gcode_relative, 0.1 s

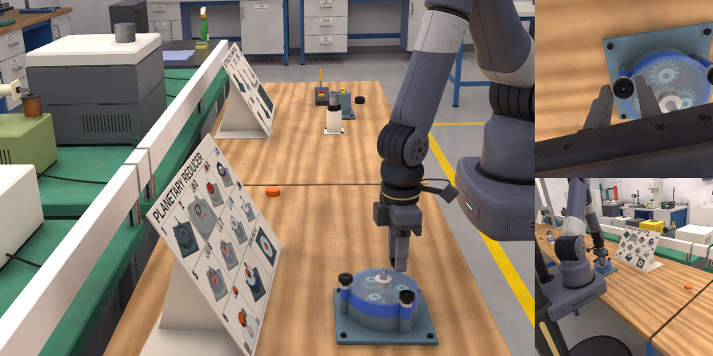R 335 212 88, 0 0 -100, -12 99 0, 32. Base. Camera 526 1256 655, 4 -93 -36, -100 -3 -3

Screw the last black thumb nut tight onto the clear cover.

G91 G1 X-0.7 Y0.0 Z0.0 A-0.1 B0.0 C-7.3 S13.6
